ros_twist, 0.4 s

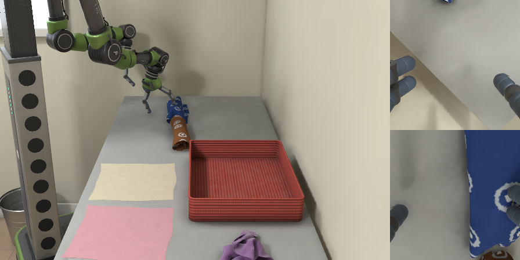R 474 -3 847, 30 -13 -95, 87 -38 33, 104, tips 0 -59 145, 12 62 146, -12 62 146. L 468 236 925, 47 -24 -85, -88 -7 -47, 82, tips 0 50 146, 12 -49 147, -12 -49 147. Base. Camera -360 -2001 1587, 42 83 -37, 89 -45 0

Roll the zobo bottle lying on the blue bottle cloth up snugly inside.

right_twist: {linear: {x: 0.055, y: -0.025, z: 0.008}, angular: {x: 0.00, y: 0.00, z: 0.00}}
right_gripper: {position: 0.097}
right_thumb: {thumb_x: 0.000, thumb_y: 0.000, thumb_z: 0.000}
right_index: {index_x: 0.000, index_y: -0.006, index_z: -0.001}
right_middle: {middle_x: 0.000, middle_y: -0.008, middle_z: 0.000}
left_twist: {linear: {x: 0.001, y: 0.000, z: 0.000}, angular: {x: 0.00, y: 0.00, z: 0.00}}
left_gripper: {position: 0.082}
left_thumb: {thumb_x: 0.000, thumb_y: 0.000, thumb_z: 0.000}
left_index: {index_x: 0.000, index_y: 0.000, index_z: 0.000}
left_middle: {middle_x: 0.000, middle_y: 0.000, middle_z: 0.000}
cmd_vel: {linear: {x: 0.000, y: 0.000}, angular: {z: 0.000}}
